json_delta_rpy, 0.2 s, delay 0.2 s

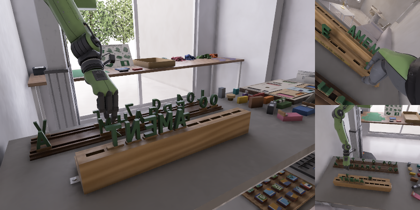R 87 -692 106, -3 -2 -100, 29 -96 1, 15, tips 15 26 125, 15 68 125, 6 44 74, -10 40 66. Base. Camera 49 -1249 321, 30 90 -32, 94 -33 -3

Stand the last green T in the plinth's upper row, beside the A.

{"arm": {"position": {"x": -3.1, "y": 26.3, "z": 0.7}, "rotation": {"roll": -2.4, "pitch": 4.2, "yaw": 0.3}}}
